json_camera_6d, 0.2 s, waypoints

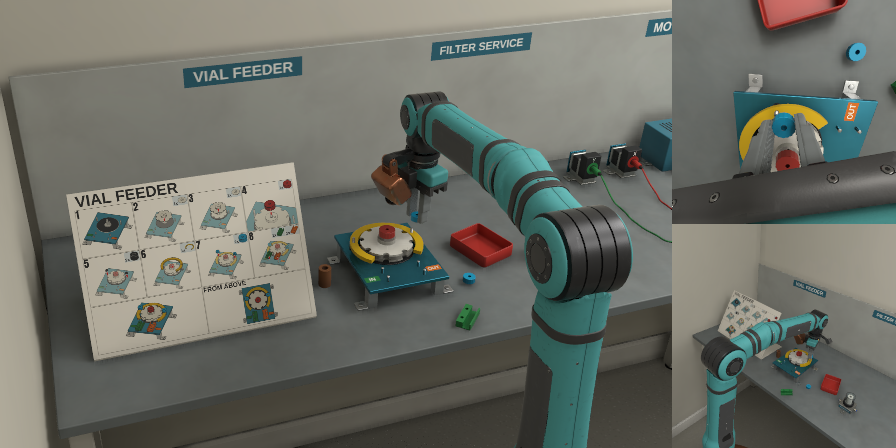R 168 -22 1725, -2 84 54, 59 45 -67, 24. Camera 1012, 2 -85 -53
{"arm": {"position": [0.168, -0.022, 1.725], "rotation": [0.809, -0.301, 0.504, 0.587, 0.450, -0.673], "gripper": 0.024}}

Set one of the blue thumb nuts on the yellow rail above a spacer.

{"arm": {"position": [0.160, -0.014, 1.742], "rotation": [0.799, -0.304, 0.519, 0.601, 0.429, -0.674], "gripper": 0.015}}
